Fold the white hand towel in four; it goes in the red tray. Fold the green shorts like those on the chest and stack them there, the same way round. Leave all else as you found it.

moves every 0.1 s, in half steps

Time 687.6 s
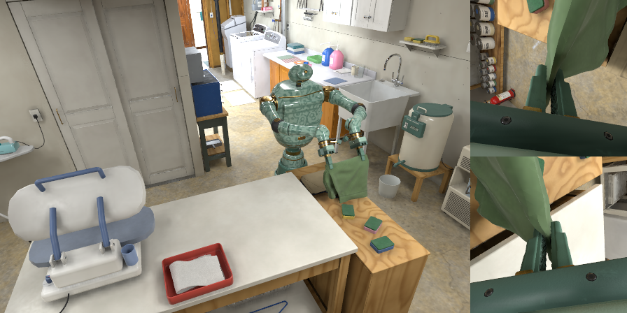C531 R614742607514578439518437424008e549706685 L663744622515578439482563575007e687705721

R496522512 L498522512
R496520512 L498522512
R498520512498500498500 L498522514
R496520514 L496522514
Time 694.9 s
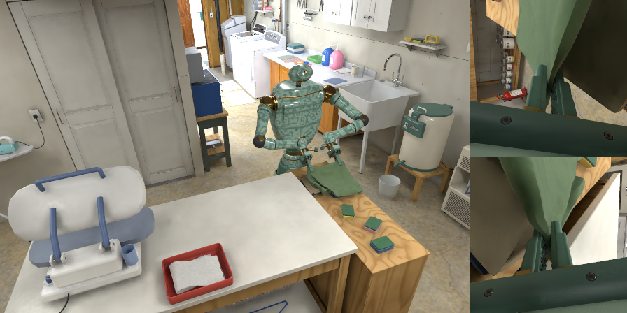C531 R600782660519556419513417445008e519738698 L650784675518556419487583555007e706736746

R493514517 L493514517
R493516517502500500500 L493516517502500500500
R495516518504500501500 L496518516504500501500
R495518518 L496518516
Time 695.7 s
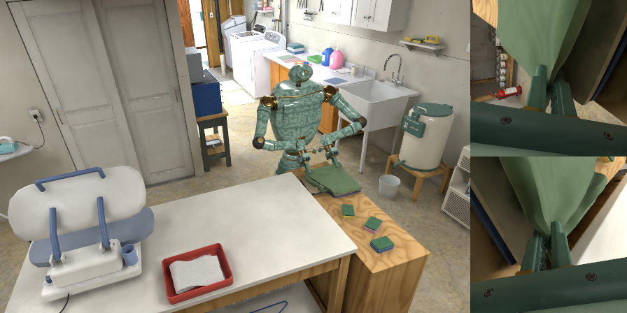C531 R598790666518560422514420441008e518742701 L648792681519560422487580558007e704740748

R499512510 L497510508
R499506506502500500500e502498498 L499506506502500500500
Re503496496
hold
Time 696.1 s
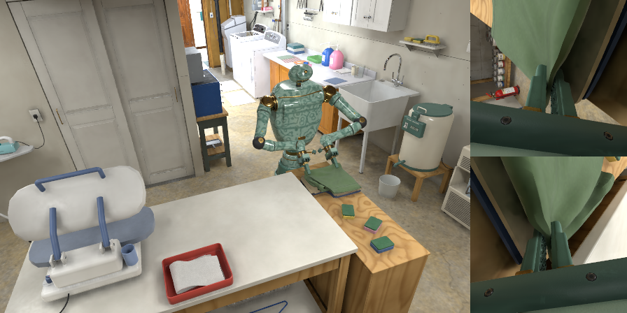C531 R598792667518561423514421440008e518742701 L648793682519561423486579559007e704741748

hold
R500496502500500500518 L500498502502500500519
hold
R498496502 L499498504
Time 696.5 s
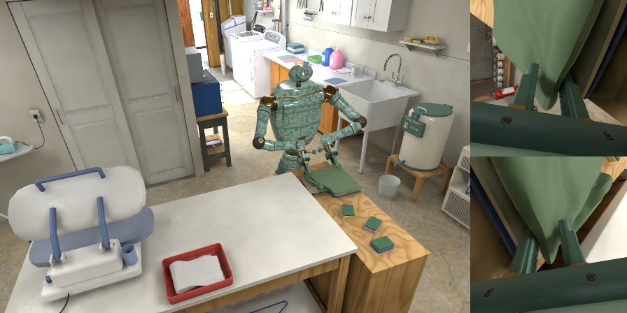C531 R598791668518561423514421440026e518742701 L648793682519561423486579560026e704740748

R498496502 L499498504
R497494504 L499496504502500502500
L499496504
hold
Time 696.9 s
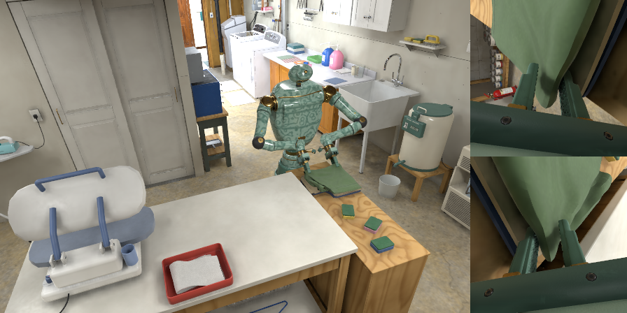C531 R598791668518561423514421440026e518742701 L648793683518562424485578560026e705740748

hold
hold
hold
R498498512 L496498512
R495498523 L493498523
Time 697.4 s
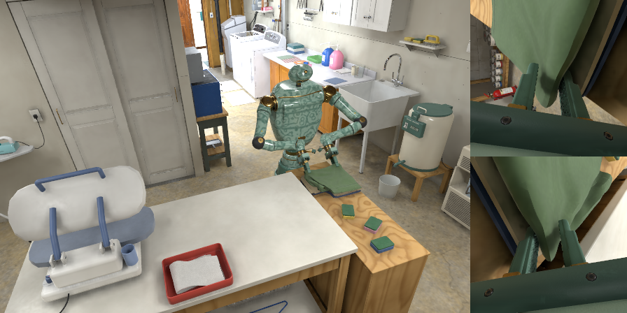C531 R598791669518562423514421440026e518742701 L648793684518562424485578560026e705741748

R491498535 L491498535
R488498545 L488498543
R487498549e492516515 L485500548
R487498549e494514515 L487498549
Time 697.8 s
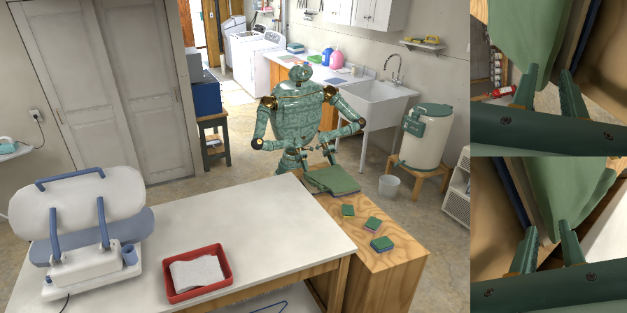C531 R595791678518562423514421440026e515745704 L645792693518562424485578560026e705744752

R490498539 L490498539498500498500
R494498527 L492500527
R496500514 L496500516
R499500506
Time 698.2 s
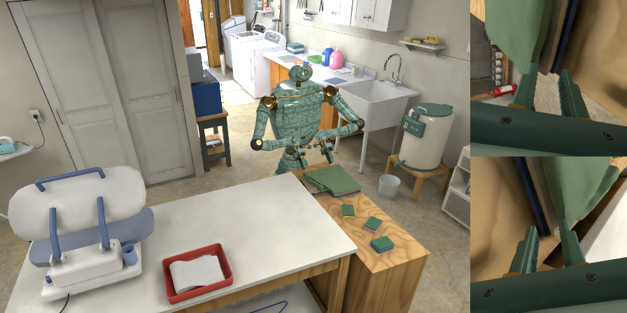C531 R594790684518561423514421440026e515748707 L644792699518561423486579560026e704747755

hold
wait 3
R500500500
R500502500
hold
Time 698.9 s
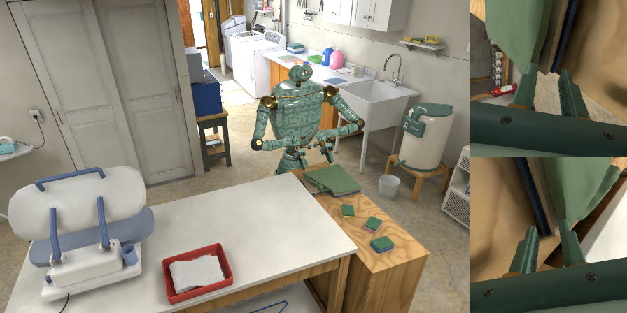C531 R594791684518561423514421440026e515748707 L644792699519561423486579560026e704747755

hold
hold
R500484500502500500474 L500488500502500500519
R500468500504500503500 L502476500504500501500
R500452498506500503500 L508460501508500503500e515480494
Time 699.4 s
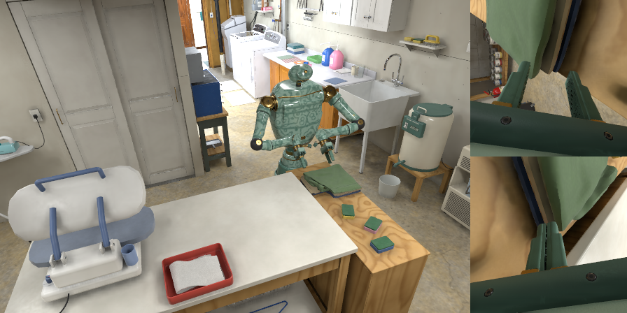C531 R594788684518563424515422439000e514747706 L644790699518562424486578561045e704747755

R503442492510500501500 L514450502510500503500e521472493
R507444483512500504500 L524446499510500503500
R512454471514500504500 L535452499510500501500
R518468458514500504500e516470470 L543462498510500501500
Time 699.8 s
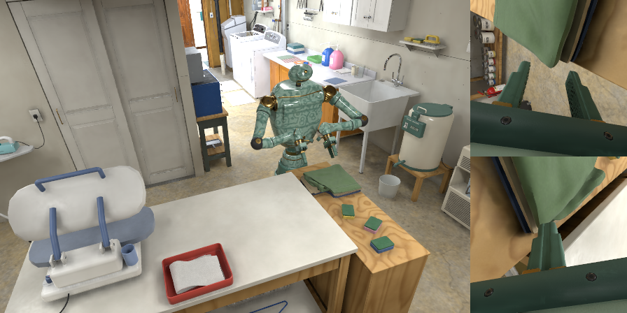C531 R595777681517569430517428433000e516744703 L649779699517568429484573566045e710740755

R520476446512502504500e519466468 L545470496508500501500
R522484443510502501500e518468472 L545478496506500501500
R523486441510500501500 L545480498506500503500
R521490438510500503500 L546482501506500503500
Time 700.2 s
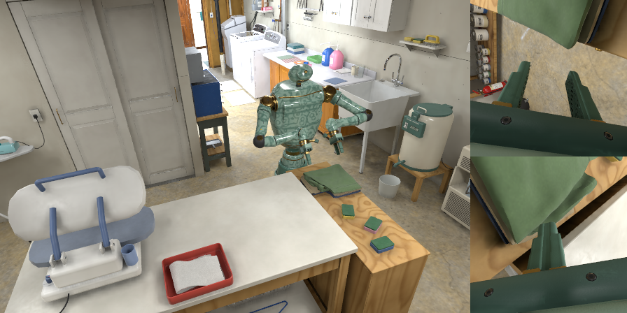C531 R599773670515575435517433427000e520737697 L657775698516572432484570570045e718731759

R521492438508500501500 L546484503506500501500
R521496438508500501500 L548484503506500501500
R519502440510498501500 L550482505506500501500
R519504438510498501500 L553482508508500501500
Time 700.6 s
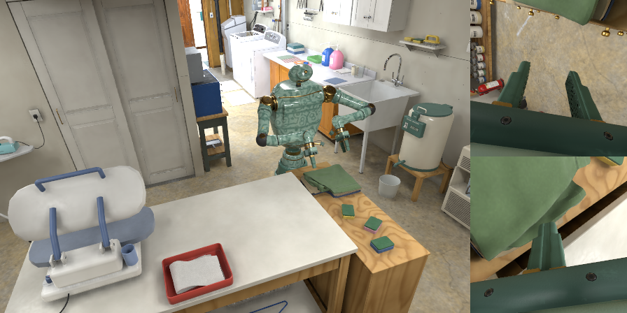C531 R604772655514580441519440422000e525733694 L669771698515575436483566573045e725723767

R517508438510500503500 L557482508508500503500
R517514440510500503500 L557484508508498503500
R517518440508500501500 L559484508508498501500
R515520439508500501500 L557486510508500501500
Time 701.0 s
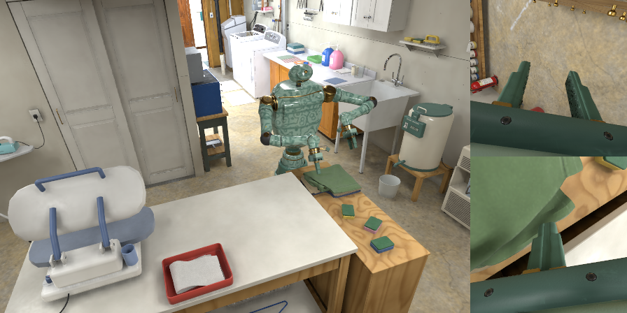C531 R608775642512584448519446418000e532730691 L682767700514579440482561577045e730715777

R512522443508500501500 L555486512508500503500
R510520457 L545490510506500503500
R508516469502500500500 L533494509504500501500
R502508484 L518496505
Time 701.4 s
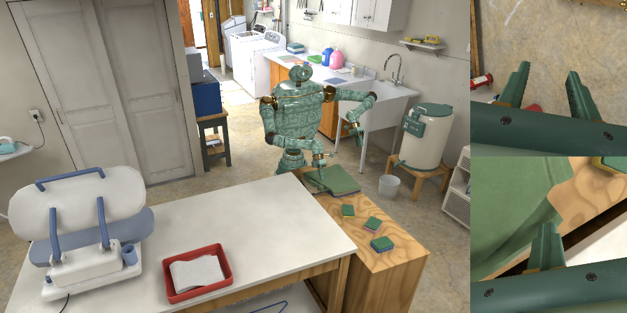C531 R611779632511587452520450415000e539730691 L691765702513582444481558579045e732710786

R499502494 L506498501502500500500
hold
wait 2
R500500502 L500498502
R502500502
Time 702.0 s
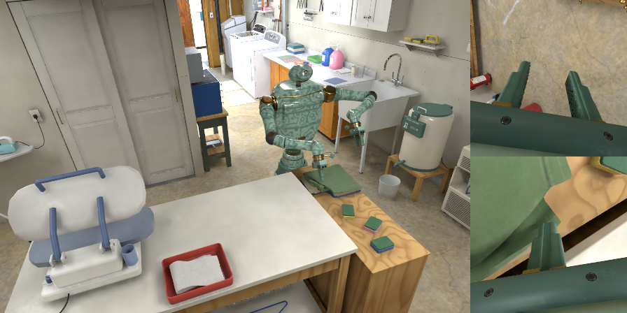C531 R611779631512587451520450416000e540730691 L692765702513582445481557580045e733709786

R506502503
R510502503
R512504504
R512504504
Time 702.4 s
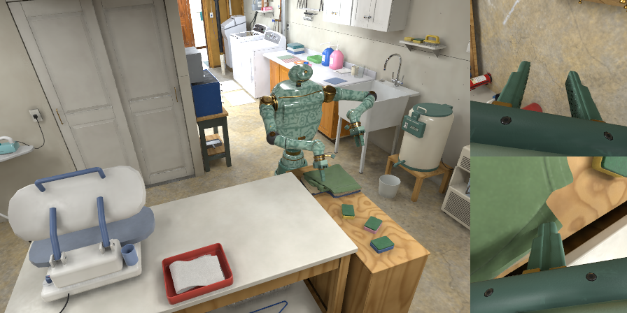C531 R612780632512587451520450416000e541730691 L692765702513582445481557580045e733709786

R510504503
R508504503500498502500
R508506503
R508506503500500500500
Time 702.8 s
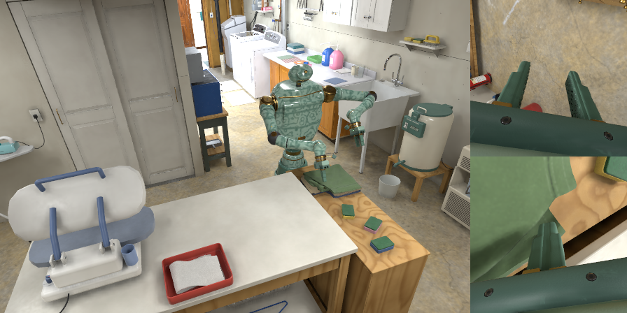C531 R614781632511587452521450416000e544730691 L692765702513582445481557580045e733709786

R508508503
R506508503
R506510503
R504510503
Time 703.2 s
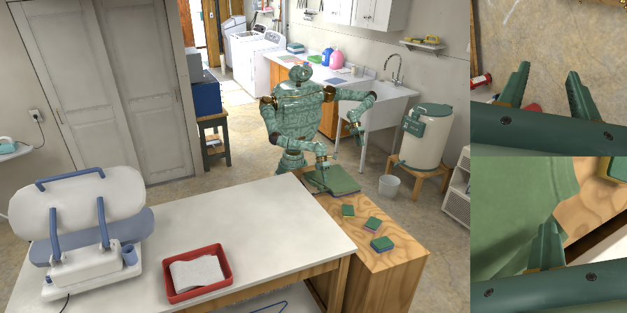C531 R616783632511587452520450416000e545731692 L692765702513582445481557580045e733709786

R500510502
R498510500
R498510500
R500510502
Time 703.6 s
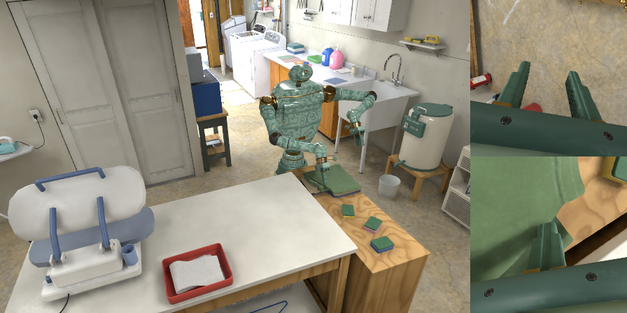C531 R616786632511587452520450416000e546732692 L692765702513582445481557580045e733709786

R498510502
R498510500
R496510499
R496510501
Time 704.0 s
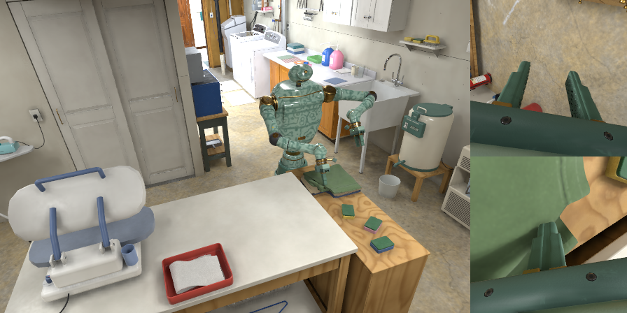C531 R616788632511587452520450416000e546733693 L692765702513582445481557580045e733709786

R494508499
R492504499
R488502498
R488502500
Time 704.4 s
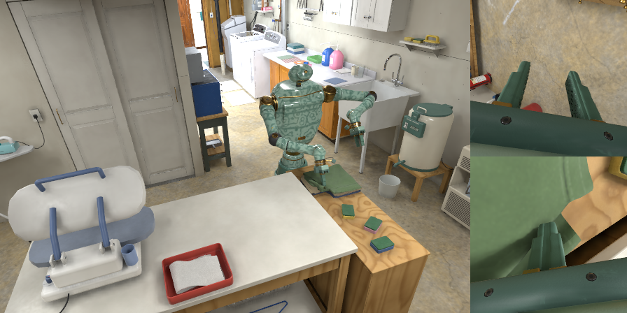C531 R614790632511587452520450416000e544734693 L692765702513582445481557580045e733709786

R488502498
R488502498
R488502498
R488502498
